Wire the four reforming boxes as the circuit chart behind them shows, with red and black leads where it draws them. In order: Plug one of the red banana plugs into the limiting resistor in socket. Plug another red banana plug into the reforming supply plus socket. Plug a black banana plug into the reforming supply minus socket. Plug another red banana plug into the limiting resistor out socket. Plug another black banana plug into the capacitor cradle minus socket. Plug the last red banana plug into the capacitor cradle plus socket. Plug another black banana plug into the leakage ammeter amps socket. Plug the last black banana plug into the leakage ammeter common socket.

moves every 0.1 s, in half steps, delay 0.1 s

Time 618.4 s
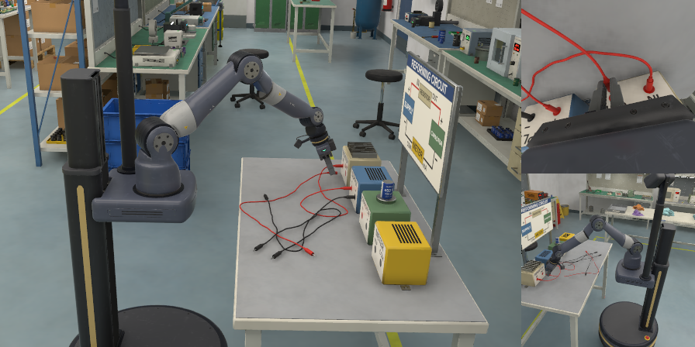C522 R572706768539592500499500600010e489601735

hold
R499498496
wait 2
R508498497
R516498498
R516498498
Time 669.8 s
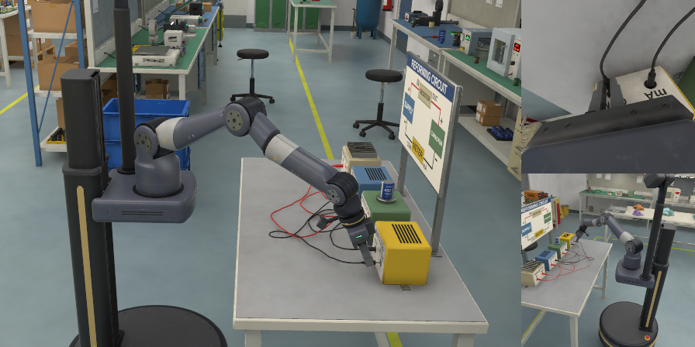C522 R578706603539592500499500600011e492617649

R507498502
hold
R503496501
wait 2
R509498501
R515498501
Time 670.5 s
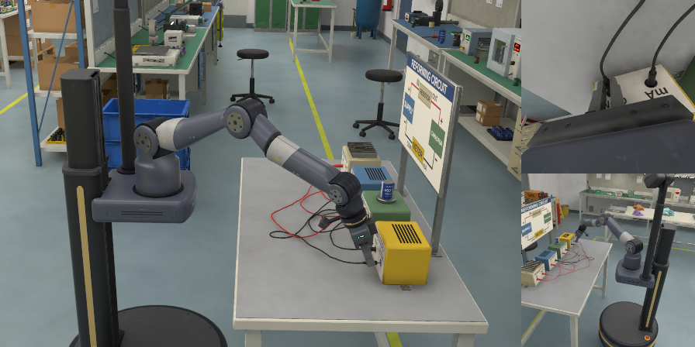C522 R579706603538592500499500600011e493619649

R520498502
R522498503
R524498502
R524498502
hold
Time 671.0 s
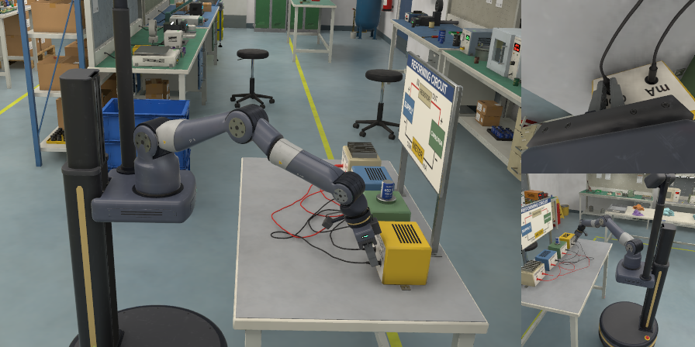C522 R581706603537593500499500600011e494623649

hold
R511498500
R503498501
R499498503
R496498501
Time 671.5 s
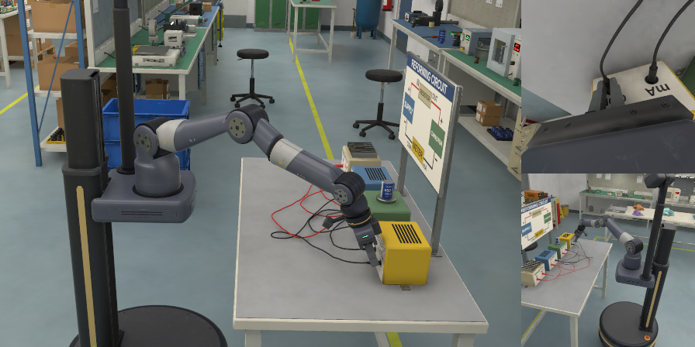C522 R581706603538593500499500600011e494622649

hold
hold
R497498503500500500520
hold
hold
